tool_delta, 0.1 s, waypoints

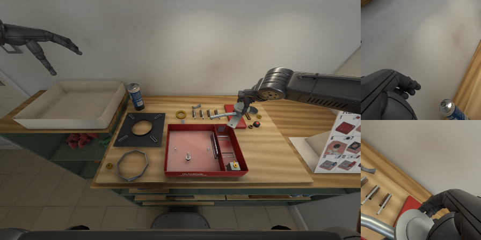R 274 362 401, 1 100 0, 15 0 99, 61, tips 13 4 105, 20 77 106, 5 78 105, -8 36 47, -18 35 43. L -360 158 390, 16 95 26, -50 31 -81, 81, tips 13 10 103, 18 -89 104, 3 -90 105, -11 -90 102, -24 -88 86. Base. Head 0 48. Camera 566, 0 74 67, 100 0 0

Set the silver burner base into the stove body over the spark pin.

R527478499500501466485t501530495i499486500m500483498r500499500l500499501 L500500500500500500500 B500500500 E496500
